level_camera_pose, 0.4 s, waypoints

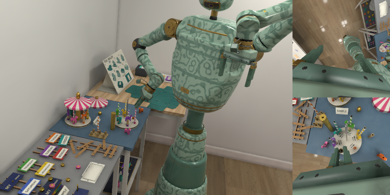R 25 801 1596, -51 86 -8, -15 0 99, 14. L 377 356 1021, 0 100 0, -65 0 76, 110. Base. Camera 948, 4 42 91, 99 -11 0
R506700649449586492485500599014 L594589505500600500435500576110 B500500500

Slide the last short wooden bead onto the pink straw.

R506712649449586492484500599010
